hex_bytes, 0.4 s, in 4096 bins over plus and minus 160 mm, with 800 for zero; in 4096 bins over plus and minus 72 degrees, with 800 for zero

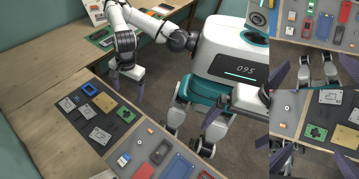R -29 518 388, 0 100 0, -84 0 54, 106. L 262 395 157, 0 100 0, -92 0 38, 128. Base. Camera 681, 0 78 62, 100 0 0

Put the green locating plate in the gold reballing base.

8E0831C788008008DC2C0800800800800800800000800800800
